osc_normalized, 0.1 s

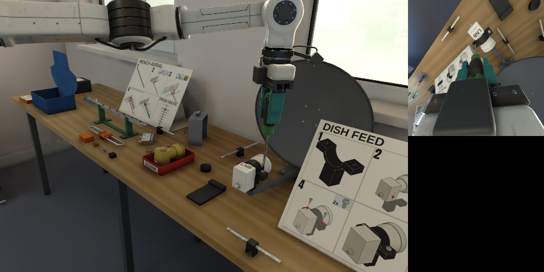R 797 -494 295, 0 0 -100, 65 76 0, 33. Base. Camera 169 -772 526, 74 55 -39, 61 -79 2

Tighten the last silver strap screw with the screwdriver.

[0.000, 0.000, 0.000, 0.000, 0.000, 0.000, 1.00, 0.000, 0.000, 0.000]
